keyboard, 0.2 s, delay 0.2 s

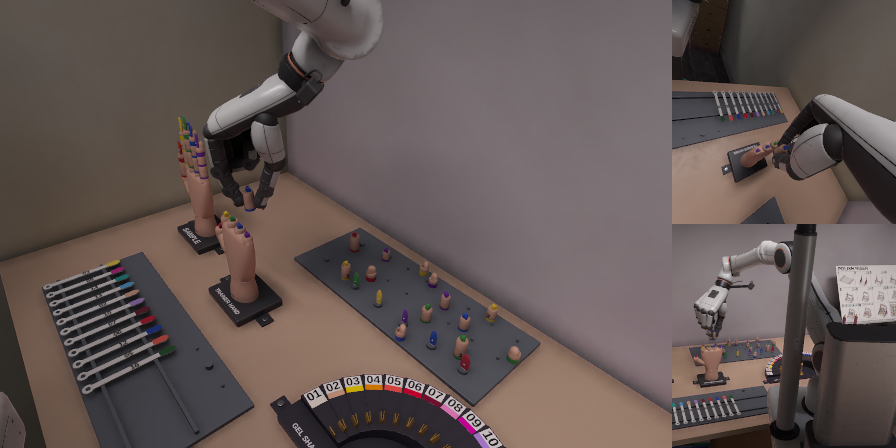R -131 337 604, -2 100 3, -98 -2 18, 3, tips 21 49 176, 22 82 178, 9 64 90, -14 60 80, -31 60 72. Base. Camera 548, 1 54 84, 100 -2 0

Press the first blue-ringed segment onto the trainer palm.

> a2 f1 s1 x3
